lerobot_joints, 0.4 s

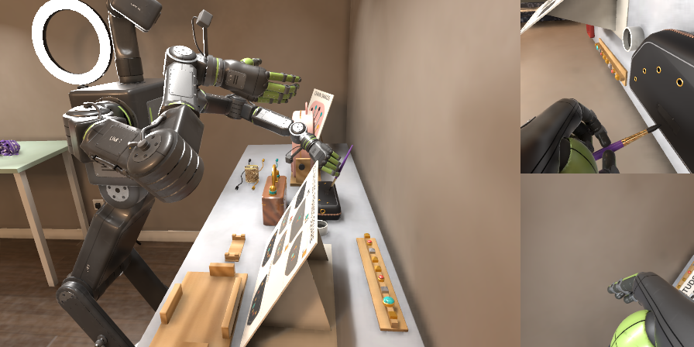R joints 86 37 -50 142 -135 88 -8, 412 -20 508, 45 89 -2, 82 -43 -38, 96, tips 15 -12 123, 21 106 124, 4 106 125, -13 107 122, -28 104 102. L joints 49 69 -68 92 130 -20 -127, 569 326 127, 82 4 -58, -6 100 -2, 0, tips 18 -35 107, 19 -54 108, 7 -45 63, -10 -43 56, -22 -42 51. Torso joints 457. Base. Camera 557 -863 577, -21 91 -35, 98 21 -5
{"right_j1.pos": 85.7, "right_j2.pos": 37.5, "right_j3.pos": -50.5, "right_j4.pos": 142.0, "right_j5.pos": -135.3, "right_j6.pos": 88.4, "right_j7.pos": -8.1, "right_grip.pos": 100, "right_thumb_x.pos": 14.9, "right_thumb_y.pos": -12.0, "right_thumb_z.pos": 123.1, "right_index_x.pos": 21.1, "right_index_y.pos": 105.6, "right_index_z.pos": 124.2, "right_middle_x.pos": 3.9, "right_middle_y.pos": 106.3, "right_middle_z.pos": 125.3, "right_ring_x.pos": -12.5, "right_ring_y.pos": 106.7, "right_ring_z.pos": 121.6, "right_little_x.pos": -28.2, "right_little_y.pos": 104.3, "right_little_z.pos": 102.2, "left_j1.pos": 49.1, "left_j2.pos": 69.3, "left_j3.pos": -67.9, "left_j4.pos": 91.9, "left_j5.pos": 130.0, "left_j6.pos": -19.6, "left_j7.pos": -127.0, "left_grip.pos": 0, "left_thumb_x.pos": 18.0, "left_thumb_y.pos": -35.2, "left_thumb_z.pos": 106.6, "left_index_x.pos": 18.9, "left_index_y.pos": -53.8, "left_index_z.pos": 108.5, "left_middle_x.pos": 6.6, "left_middle_y.pos": -45.2, "left_middle_z.pos": 62.6, "left_ring_x.pos": -10.2, "left_ring_y.pos": -42.9, "left_ring_z.pos": 56.3, "left_little_x.pos": -22.1, "left_little_y.pos": -42.2, "left_little_z.pos": 51.0, "t1.pos": 456.8, "forward.pos": 0.0, "left.pos": 0.0, "turn_left.pos": 0.0}

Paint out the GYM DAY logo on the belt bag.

{"right_j1.pos": 85.6, "right_j2.pos": 37.7, "right_j3.pos": -50.4, "right_j4.pos": 142.0, "right_j5.pos": -135.3, "right_j6.pos": 88.2, "right_j7.pos": -8.2, "right_grip.pos": 100, "right_thumb_x.pos": 14.9, "right_thumb_y.pos": -12.0, "right_thumb_z.pos": 123.1, "right_index_x.pos": 21.1, "right_index_y.pos": 105.6, "right_index_z.pos": 124.2, "right_middle_x.pos": 3.9, "right_middle_y.pos": 106.3, "right_middle_z.pos": 125.3, "right_ring_x.pos": -12.6, "right_ring_y.pos": 106.7, "right_ring_z.pos": 121.6, "right_little_x.pos": -28.2, "right_little_y.pos": 104.3, "right_little_z.pos": 102.2, "left_j1.pos": 42.3, "left_j2.pos": 70.1, "left_j3.pos": -60.0, "left_j4.pos": 87.3, "left_j5.pos": 137.1, "left_j6.pos": -25.1, "left_j7.pos": -136.6, "left_grip.pos": 0, "left_thumb_x.pos": 19.1, "left_thumb_y.pos": -44.3, "left_thumb_z.pos": 102.7, "left_index_x.pos": 21.0, "left_index_y.pos": -44.0, "left_index_z.pos": 101.7, "left_middle_x.pos": 6.6, "left_middle_y.pos": -45.2, "left_middle_z.pos": 62.5, "left_ring_x.pos": -10.7, "left_ring_y.pos": -42.4, "left_ring_z.pos": 56.8, "left_little_x.pos": -21.7, "left_little_y.pos": -42.2, "left_little_z.pos": 51.0, "t1.pos": 456.8, "forward.pos": 0.0, "left.pos": 0.0, "turn_left.pos": 0.0}
